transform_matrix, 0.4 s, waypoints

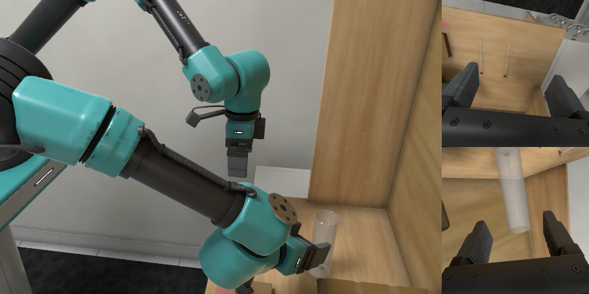R 825 -86 123, 55 72 -43, -79 61 0, 72. L 683 82 181, 0 0 -100, -4 100 0, 94. Camera 790 -649 623, -18 85 -49, 98 20 0
right matrix: -0.260 -0.794 0.549 0.825 -0.339 0.608 0.718 -0.086 -0.904 0.000 -0.427 0.123; gripper: 0.072
left matrix: -0.999 -0.036 -0.001 0.683 -0.036 0.999 -0.004 0.082 0.001 -0.004 -1.000 0.181; gripper: 0.094

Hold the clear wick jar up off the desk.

right matrix: -0.257 -0.794 0.550 0.829 -0.336 0.607 0.720 -0.081 -0.906 0.000 -0.423 0.120
left matrix: -0.999 -0.036 0.000 0.683 -0.036 0.999 -0.005 0.081 0.001 -0.005 -1.000 0.180
